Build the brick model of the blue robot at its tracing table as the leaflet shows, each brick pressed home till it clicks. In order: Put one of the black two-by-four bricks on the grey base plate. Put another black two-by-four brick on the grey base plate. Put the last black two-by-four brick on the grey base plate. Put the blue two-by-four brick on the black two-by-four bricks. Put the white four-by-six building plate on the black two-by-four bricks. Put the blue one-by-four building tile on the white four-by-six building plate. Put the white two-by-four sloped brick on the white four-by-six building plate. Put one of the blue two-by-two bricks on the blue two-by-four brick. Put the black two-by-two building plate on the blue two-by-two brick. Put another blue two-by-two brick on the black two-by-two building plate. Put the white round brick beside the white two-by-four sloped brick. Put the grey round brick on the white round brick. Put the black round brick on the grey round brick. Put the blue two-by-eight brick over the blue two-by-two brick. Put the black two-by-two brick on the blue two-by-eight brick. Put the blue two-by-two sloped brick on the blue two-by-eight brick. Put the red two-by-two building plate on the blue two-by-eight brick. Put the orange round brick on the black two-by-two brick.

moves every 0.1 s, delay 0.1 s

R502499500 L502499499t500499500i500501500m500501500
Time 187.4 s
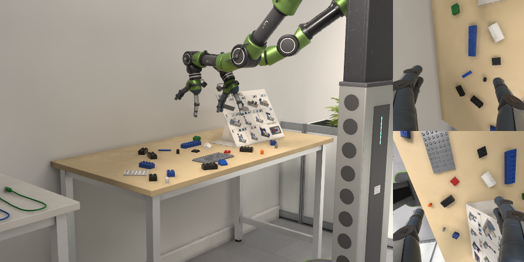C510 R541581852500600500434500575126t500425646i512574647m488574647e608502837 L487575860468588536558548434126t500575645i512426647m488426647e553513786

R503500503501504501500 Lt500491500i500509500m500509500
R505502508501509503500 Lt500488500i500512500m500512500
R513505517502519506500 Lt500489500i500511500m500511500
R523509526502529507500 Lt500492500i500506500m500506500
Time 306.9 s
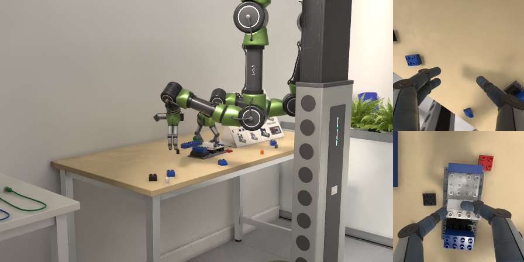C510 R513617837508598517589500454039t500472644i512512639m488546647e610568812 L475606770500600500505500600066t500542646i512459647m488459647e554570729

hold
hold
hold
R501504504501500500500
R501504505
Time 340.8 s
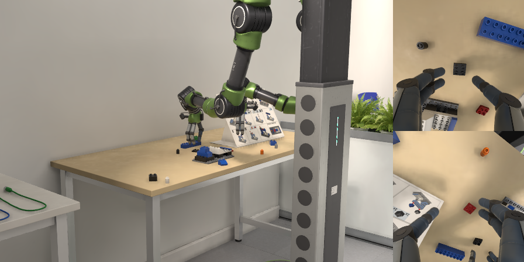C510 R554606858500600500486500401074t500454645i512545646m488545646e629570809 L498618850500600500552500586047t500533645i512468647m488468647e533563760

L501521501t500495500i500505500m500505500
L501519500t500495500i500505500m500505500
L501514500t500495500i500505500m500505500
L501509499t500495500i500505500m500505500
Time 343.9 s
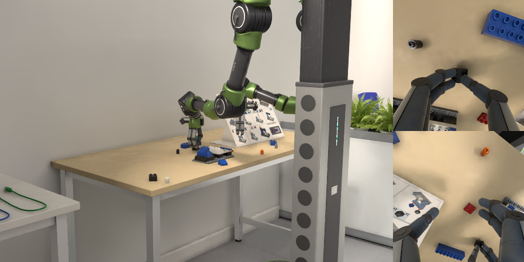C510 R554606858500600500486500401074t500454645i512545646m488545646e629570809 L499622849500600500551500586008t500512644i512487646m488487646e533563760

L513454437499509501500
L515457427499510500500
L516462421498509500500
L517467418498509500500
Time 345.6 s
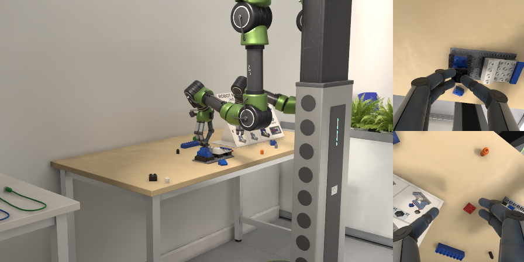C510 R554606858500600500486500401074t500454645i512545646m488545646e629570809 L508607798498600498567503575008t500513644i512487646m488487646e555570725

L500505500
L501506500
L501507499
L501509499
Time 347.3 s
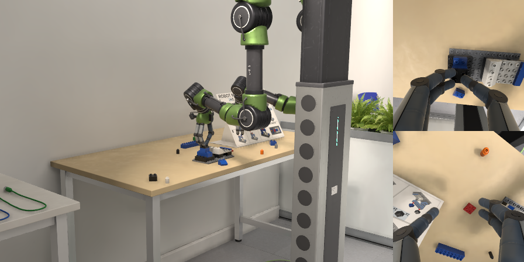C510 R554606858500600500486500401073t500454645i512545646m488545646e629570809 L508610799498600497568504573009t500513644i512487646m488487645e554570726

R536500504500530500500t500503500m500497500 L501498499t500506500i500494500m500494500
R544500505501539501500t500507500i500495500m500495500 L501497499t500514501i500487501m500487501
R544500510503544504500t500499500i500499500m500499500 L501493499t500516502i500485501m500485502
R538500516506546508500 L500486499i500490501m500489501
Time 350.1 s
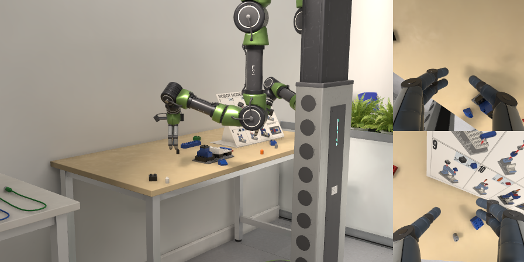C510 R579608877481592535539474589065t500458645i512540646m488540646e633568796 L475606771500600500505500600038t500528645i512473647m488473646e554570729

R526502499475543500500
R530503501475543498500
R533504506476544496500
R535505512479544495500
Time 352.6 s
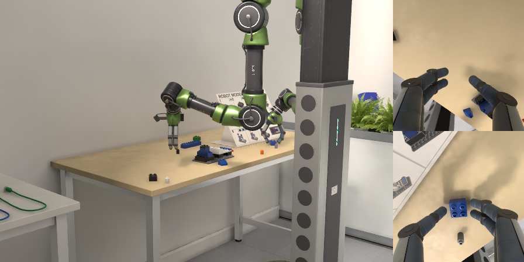C510 R600625890500600500600500506040t500471645i512528646m488528646e626570806 L475606771500600500505500600038t500528645i512473647m488473646e554570729

R500500499t500505500i500495500m500495500
Rt500505500i500495500m500495500
Rt500504500i500495500m500495500
Rt500499500i500495500m500499500
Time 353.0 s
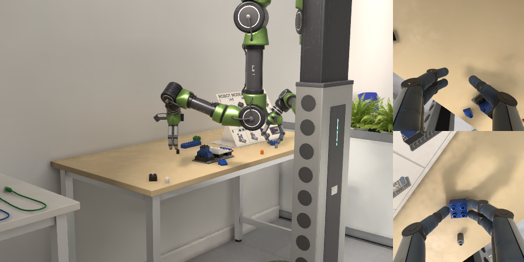C510 R600626890500600500600500506030t500476645i512523646m488523646e626570806 L475606771500600500505500600038t500528645i512473647m488473646e554570729

Rt500510497i500493498m500493498
Rt500521491i500485494m500485494
Rt500530485i500479491m500478491
Rt500528487
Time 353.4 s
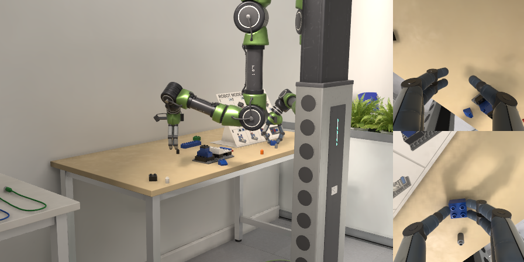C510 R600626890500600500600500506027t500478645i512521646m488521646e626570805 L475606771500600500505500600038t500528645i512473647m488473646e554570729

Ri500478491m500477491
Ri500477491
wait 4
R494487493500498500500
R487475485500495500500
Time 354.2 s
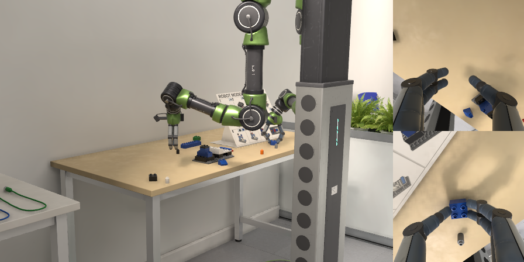C510 R600626890500600500600500506025t500479644i512521646m488522646e626570805 L475606771500600500505500600038t500528645i512473647m488473646e554570729

R472467470500491500500
R458466456500487500500
R447469445500484499500
R442472439500482499500
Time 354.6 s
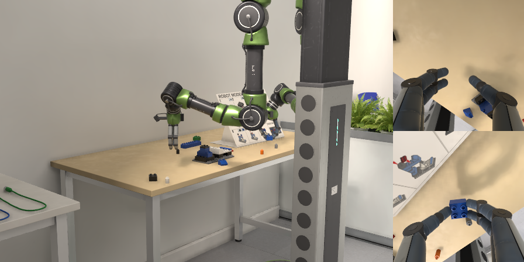C510 R589615879501600500598499518025t500479644i512521646m488522646e629569800 L475606771500600500505500600038t500528645i512473647m488473646e554570729

R440476437500480500500
R440478436500479500500
R439481436500478501500t500525489
R439481436499477501500
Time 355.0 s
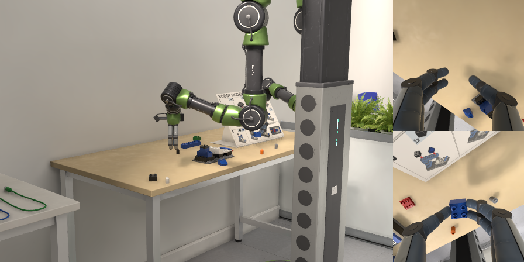C510 R573609863502600501593498536025t500479644i512521646m488522646e634569797 L475606770500600500505500600038t500528645i512473647m488473646e554570729

R438482435499478501500
R438483435499479500500
R438484434499481500500
R438485434499482500500
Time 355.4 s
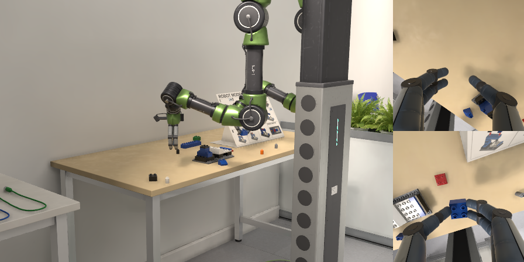C510 R553604844502600502583497556025t500479644i512521646m488521646e635569803 L475606771500600500505500600038t500528645i512473647m488473646e554570729

R437486433499484501500
R436487433499487501500
R436489433500490501500
R436493433500492500500
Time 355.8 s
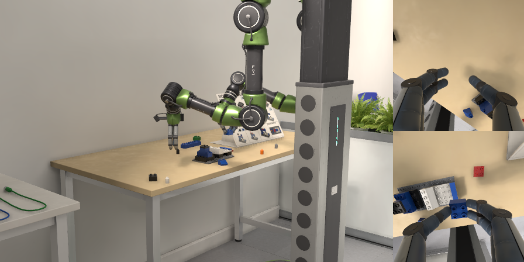C510 R531599822502600503572496570025t500479644i512521646m488522646e622570812 L475606770500600500505500600038t500528645i512473647m488473646e554570729

R437499433500494500500
R440506437499495500500
R452516450499496501500
R467522465499497501500
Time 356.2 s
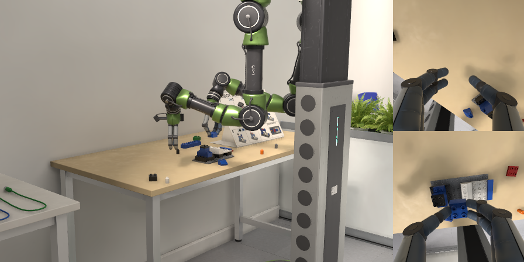C510 R515600805503600503568496574025t500479644i512521646m488521646e609568812 L474606770500600500505500600038t500528645i512473647m488473646e554570729

R482520480
hold
hold
hold
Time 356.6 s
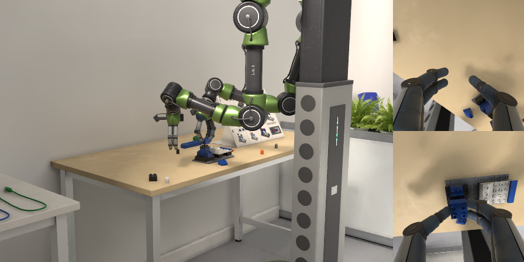C510 R508606798503600503566496575025t500479644i512521646m488522646e603567810 L475606770500600500505500600038t500528645i512473647m488473646e554570729

hold
hold
R501501501
R500502501
R500503501
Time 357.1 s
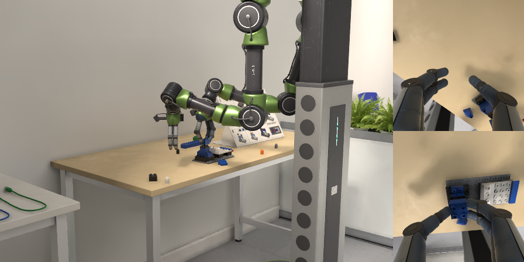C510 R508606798502600502566497575025t500479644i512521646m488521646e603567810 L474606770500600500505500600038t500528645i512473647m488473646e554570729

R500503500
R501503500
R501503500t500525490i500476490
R502505500
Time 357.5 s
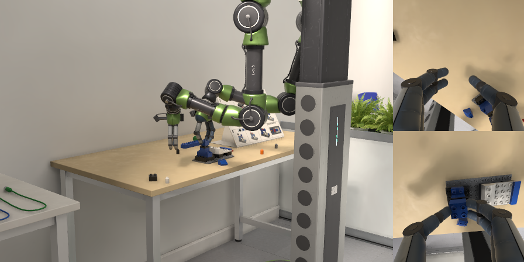C510 R508607799502600502566497575025t500479644i512521646m488521646e603567810 L474606770500600500505500600038t500528645i512473647m488473646e554570729

R501507500
R502509500
R502512500
R502514500
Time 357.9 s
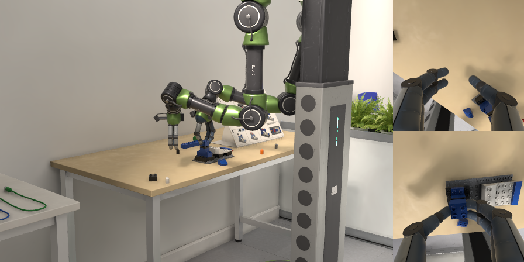C510 R508608799502600503566497575025t500479644i512521646m488521646e603567810 L475606770500600500505500600038t500528645i512473647m488473646e554570729

R502516500t500527488i500478492m500478492
R502517500
R503515500
R502511501
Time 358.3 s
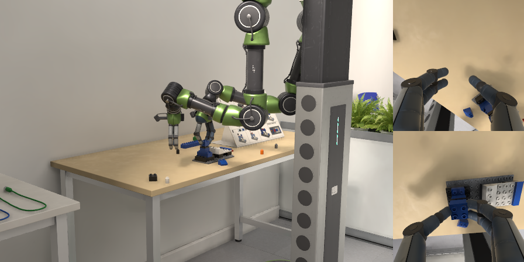C510 R507608798501600503566497575025t500480643i512522646m488522645e603567810 L475606770500600500505500600038t500528645i512473647m488473646e554570729

R502506501
R502505501
hold
hold
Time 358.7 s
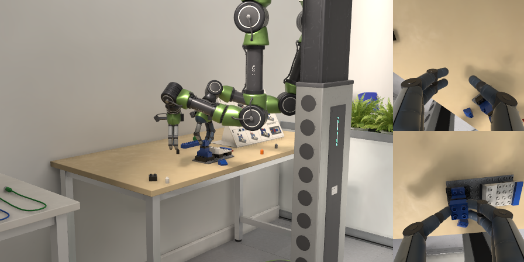C510 R507608798502600503566497575025t500480643i512522646m488522646e603567810 L475606770500600500505500600038t500528645i512473647m488473646e554570729

hold
R502501501
R502497501
R502496501
hold
L501499500
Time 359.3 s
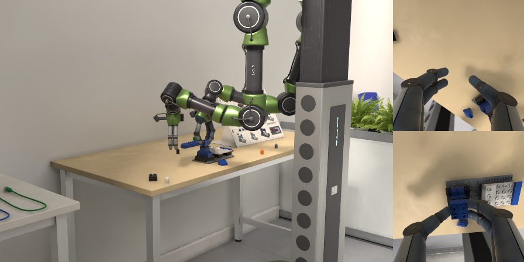C510 R507608799502600503566497575025t500480643i512522646m488522646e603567810 L474606770500600500505500600038t500528645i512473647m488473646e554570729

hold
hold
hold
hold
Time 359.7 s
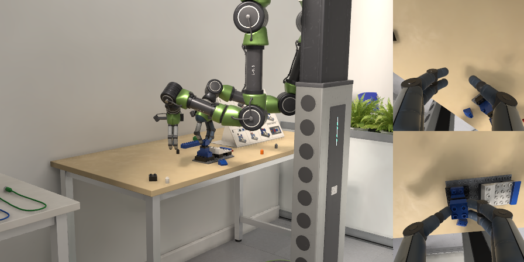C510 R508607799502600502566497575025t500480643i512522646m488522646e603567810 L474606770500600500505500600038t500528645i512473647m488473646e554570729

R501500499
R501501500
R500503500
R500503500
R500502499
hold
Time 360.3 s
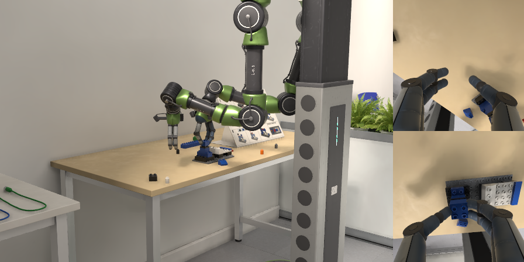C510 R507608799502600502566497575025t500480643i512522646m488522646e603567810 L474606770500600500505500600038t500528645i512473647m488473646e554570729

R501501498
R502501498
R503500499
hold
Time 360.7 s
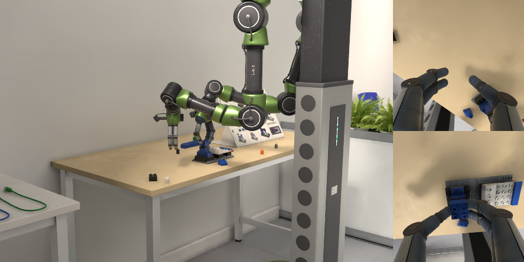C510 R507608798502600503566497575025t500480643i512522646m488522646e603567810 L474606770500600500505500600038t500528645i512473647m488473646e554570729

R504500501
hold
R502500502
R501500502
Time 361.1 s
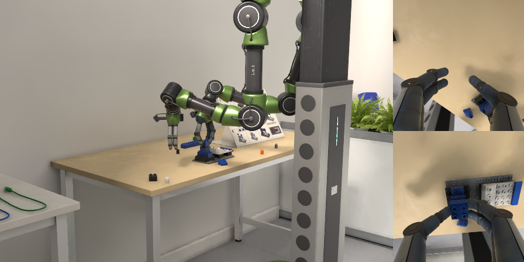C510 R508608798502600502566497575025t500480643i512522646m488522646e603567810 L474606770500600500505500600038t500528645i512473647m488473646e554570729

R500500502
hold
R500501500
R500503499
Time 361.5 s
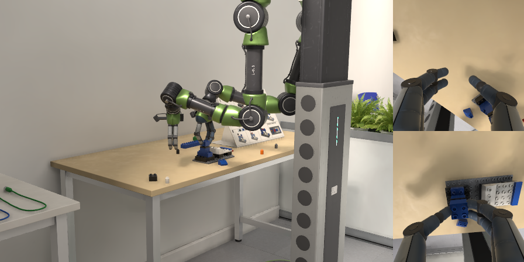C510 R508608799502600502566497575025t500480643i512522646m488522646e603567810 L474606770500600500505500600038t500528645i512473647m488473646e554570729

R501505499
R501508499
R502511499
R502513499
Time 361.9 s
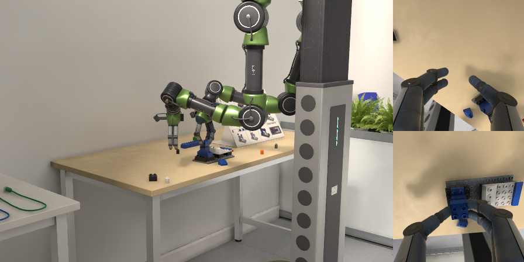C510 R508609799502600503566497575025t500480643i512522646m488522646e603567810 L475606770500600500505500600038t500528645i512473647m488473646e554570729

R502513499
hold
hold
R502507500
